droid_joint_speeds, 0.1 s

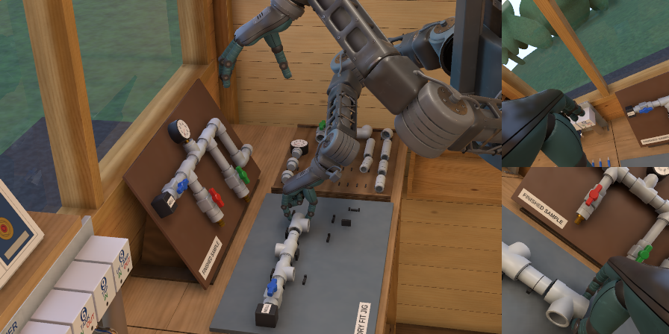R joints 57 47 -91 121 21 -85 99, 452 -148 44, 0 0 -100, 96 -30 0, 17, tips 16 24 124, 15 68 125, 7 45 62, -10 43 56. L joints 111 34 -69 88 -104 101 -130, 566 143 553, 0 0 -100, -100 0 0, 96, tips 15 12 123, 21 -106 124, 4 -106 125, -13 -107 122. Torso joints 629. Base. Camera 686 1536 1107, -6 -88 -47, -99 10 -5

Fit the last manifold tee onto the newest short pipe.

[-0.04, -0.03, -0.01, -0.06, -0.04, 0.04, 0.01, 0.98, 0.000, 0.000, 0.000, 0.000, 0.000, 0.000, 0.000, 0.000, 0.000, 0.000, 0.000, 0.000, 0.00, 0.00, 0.00, 0.00, 0.00, 0.00, 0.00, 0.00, 0.000, 0.000, 0.000, 0.000, 0.000, 0.000, 0.000, 0.000, 0.000, 0.000, 0.000, 0.000, 0.000, 0.000, 0.000, 0.00]
